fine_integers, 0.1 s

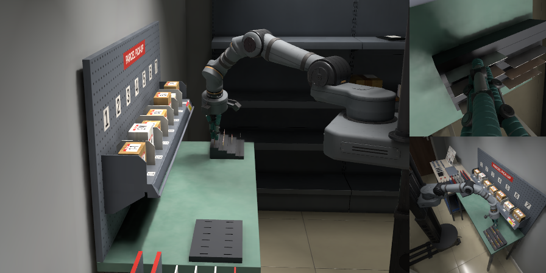R 700 -312 80, 14 -32 -94, 76 -57 31, 4. Camera -175 1602 706, 42 -86 -29, -90 -43 -1
70050,-31175,8010,25092,12046,-253,383

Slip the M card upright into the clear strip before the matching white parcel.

70049,-31176,8910,25099,12031,-240,47
